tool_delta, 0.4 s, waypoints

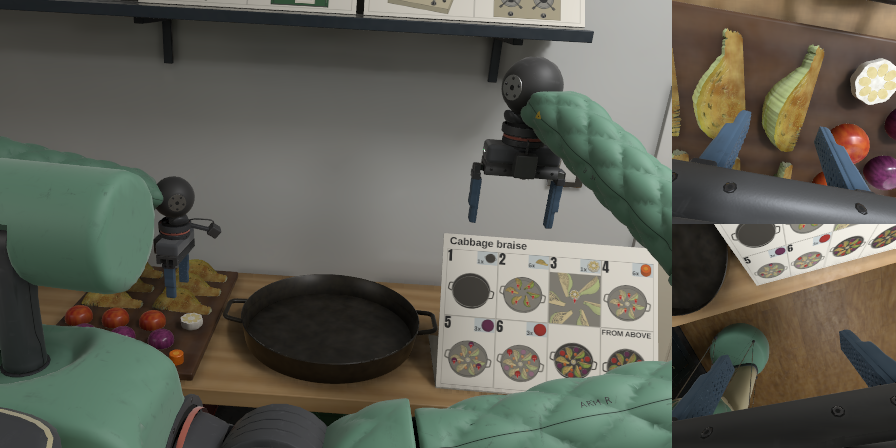R 300 325 914, 0 100 0, 100 0 -9, 110. L -324 633 1217, 0 100 0, -12 0 -99, 67. Camera 705, 2 36 93, 100 -5 0

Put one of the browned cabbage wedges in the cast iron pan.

R500500500500500500500 L500500545500500500500
